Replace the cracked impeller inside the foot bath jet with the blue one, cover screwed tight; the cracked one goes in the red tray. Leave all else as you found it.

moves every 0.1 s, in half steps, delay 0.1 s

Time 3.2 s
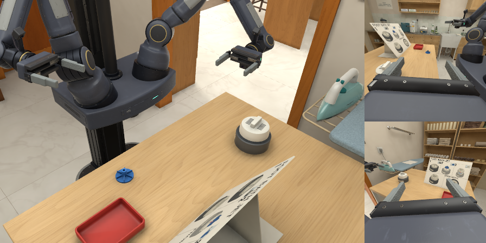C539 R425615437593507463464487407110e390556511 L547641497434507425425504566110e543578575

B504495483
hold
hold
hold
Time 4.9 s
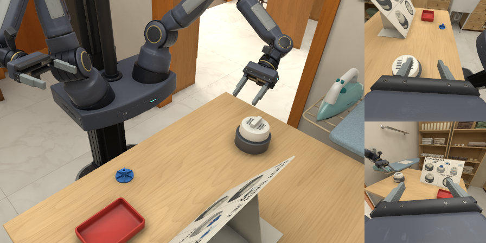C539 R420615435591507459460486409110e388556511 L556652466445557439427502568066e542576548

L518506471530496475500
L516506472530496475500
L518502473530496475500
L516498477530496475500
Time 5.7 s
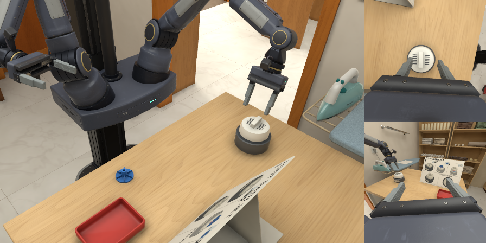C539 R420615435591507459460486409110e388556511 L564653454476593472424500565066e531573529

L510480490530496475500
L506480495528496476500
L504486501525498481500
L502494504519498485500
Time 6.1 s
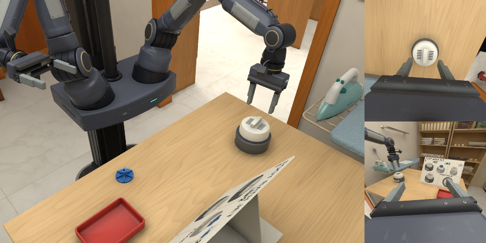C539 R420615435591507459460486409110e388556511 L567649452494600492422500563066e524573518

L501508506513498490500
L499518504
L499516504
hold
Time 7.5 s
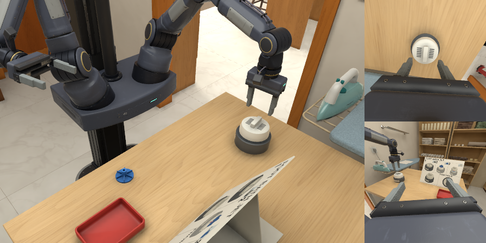C539 R420615435591507459460487409110e388556511 L567651453500600500422500562066e521574514

L497548498
L500544500
L499536502
L499524502
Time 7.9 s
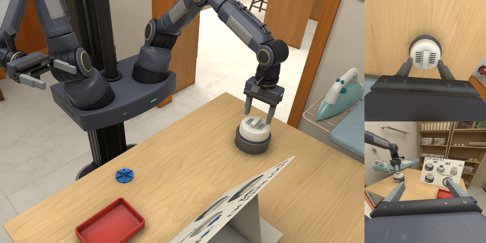C539 R420615435591507459460487409110e388556511 L566661452500600500422500563066e522577512

L499510502
hold
hold
hold
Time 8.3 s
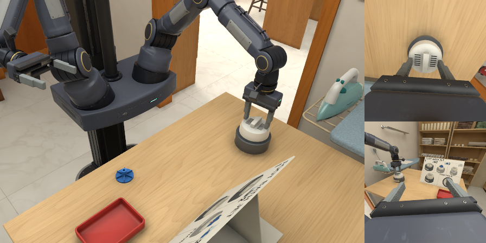C539 R420615435591507459460486409110e388556511 L566664452500600500422500563066e523578511

L499498502500500500460
L499498502500500500460
L500498503500500500460
hold
L499500502500500500460
L499500502498500499460
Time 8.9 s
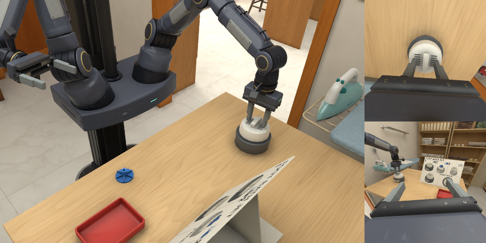C539 R420615435591507459460486409110e388556511 L566664452500600500422500563038e523578511

L499498502498500499469
hold
hold
hold
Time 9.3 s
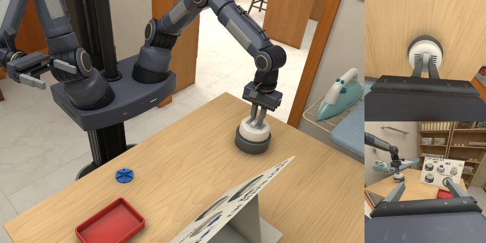C539 R420615435591507459460487409110e388556511 L566664452500600500422500563016e523577511

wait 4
L499502502
L499506502500498500500
L499508502500486500500
L499508502500466500500
L499508502500442500500
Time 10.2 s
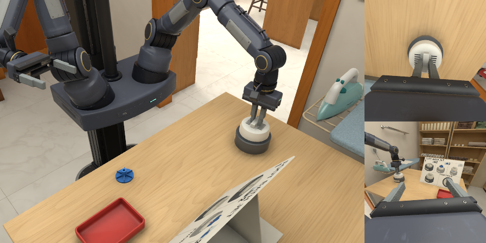C539 R420615435591507459460486409110e388555511 L566664452500600500418500557015e522578511

L499508502502426501500
L499506502502424501500
L500504500500428500500
L502504501500434500500
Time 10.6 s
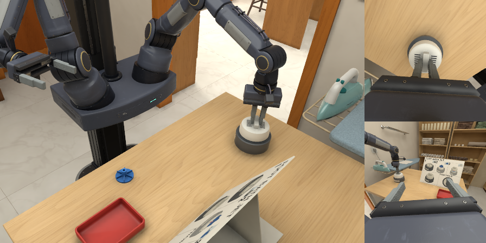C539 R420615435591507459460487409110e388555511 L566664452500600500400500510015e520578508

L502502501500434500500
L502502501500434500500
L502500501501438498500
L502500501501460498500
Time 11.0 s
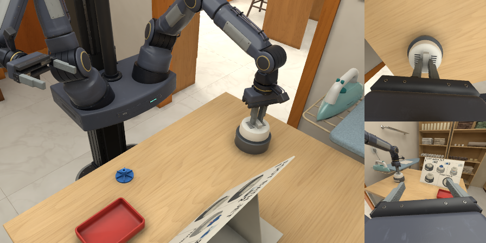C539 R420615435591507459460487409110e388556511 L566664452499600500407500462015e517578506

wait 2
L502500501500500500540
L502500501500500500540
L502500501500500500540
L502500501498498499540
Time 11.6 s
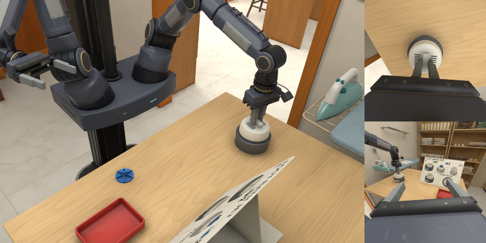C539 R420615435591507459460486409110e388556511 L566664452499600500412500452015e516578505

L502500501498498499540
L500498503500500500537
hold
hold
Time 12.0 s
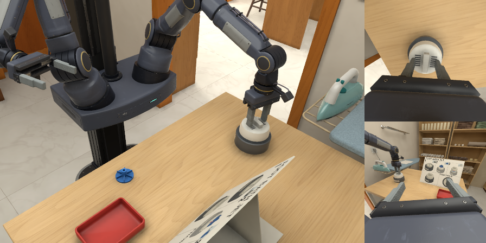C539 R420615435591507459460487409110e388556511 L566664452500600500413500452055e516578505

hold
L499500502
hold
hold
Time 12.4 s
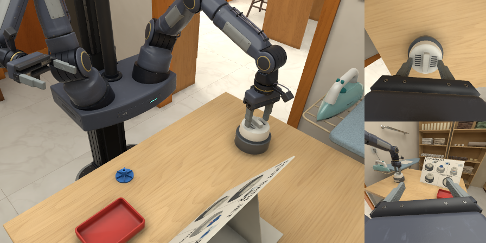C539 R420615435591507459460487409110e388556511 L566664452500600500412500452066e516578505

L499498502500508500500
L499498502500544500500
L500498503500582500500
L500498503500600500500
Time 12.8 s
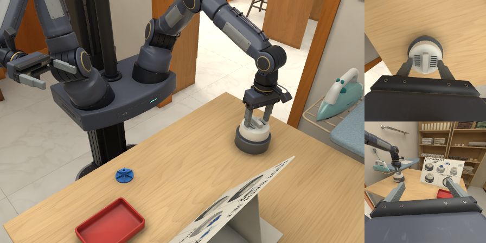C539 R420615435591507459460487409110e388556511 L566664452500600500407500464066e516578505

L499498502500604500500
L499498502500604500500
L499498502500602500500
L500500503500604500500
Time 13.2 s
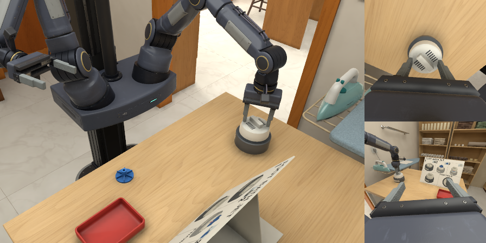C539 R420615435591507459460487409110e388556511 L566664452500600500408500539066e521578509

L500500503500604500500
L499498502499602502500
L499498502499604502500
L499498502500602500500
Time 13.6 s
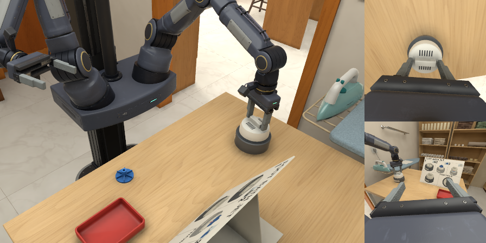C539 R420615435591507459460487409110e388556511 L566664452500600500463500593066e525578513

L498498503500602500500
L498498503500604500500
L499500502500604500500
L499500502500602500500
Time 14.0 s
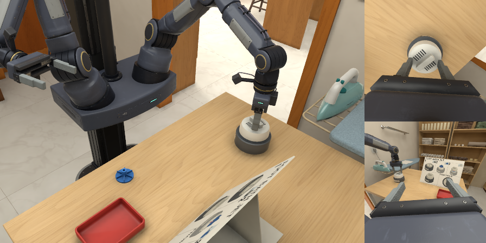C539 R420615435591507459460487409110e388556511 L566664452500600500540500592066e529579516

L500498503500602500500
L499498502500604500500
L499498502500602500500
L499498502500602500500e523512516
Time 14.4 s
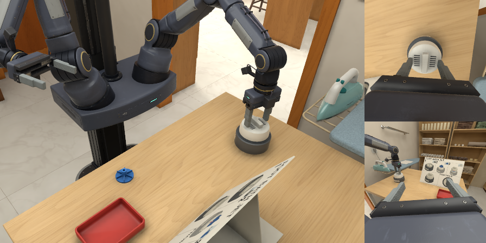C539 R420615435591507459460486409110e388556511 L566664452500600500593500536066e534580519

L499498502500604500500
L500500503500602500500
L499500502500602500500
L499498502500604500500
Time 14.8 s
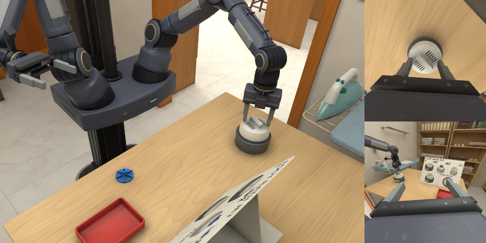C539 R420615435591507459460486409110e388555511 L566664452500600500592500461066e538583522

L499498502500604500500
L499498502500602500500
L499498502500604500500
L499498502500604500500
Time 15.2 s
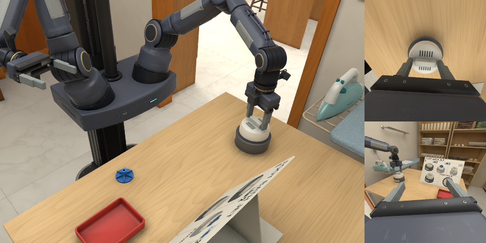C539 R420615435591507459460486409110e388555511 L566664452500600500537500407066e541585523

L499498502499604502500
L499500502499602502500
L499500502500604500500
L499498502500604500500
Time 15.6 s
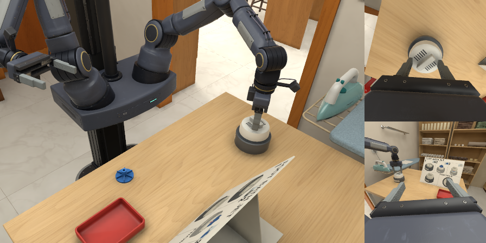C539 R420615435591507459460486409110e388555511 L566664452500600500461500408066e545588525

L499498502498596499500
L500498503498558499500
L499498502500522500500
hold
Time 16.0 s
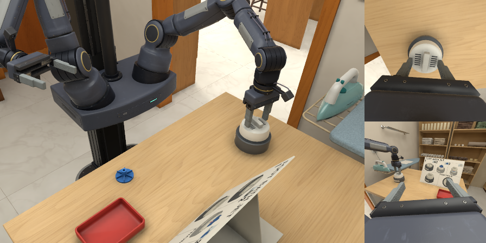C539 R420615435591507459460486409110e388555511 L566664452500600500413500451066e547590527

hold
L499498502500498500460
L499498502500498500460
L499498502500500500460
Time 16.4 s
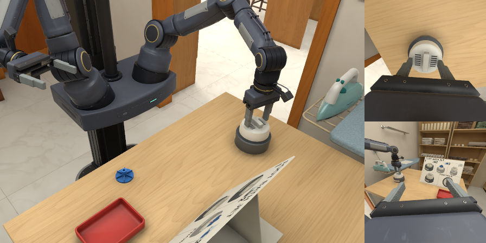C539 R420615435591507459460486409110e388555511 L566664452500600500412500452066e547590526

hold
hold
L499500502500500500460
L499500502500500500460
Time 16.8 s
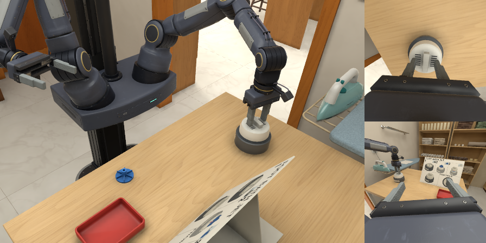C539 R420615435591507459460486409110e388555511 L566664452500600500412500452041e547590526

hold
L499498502
hold
L500498503500492500500
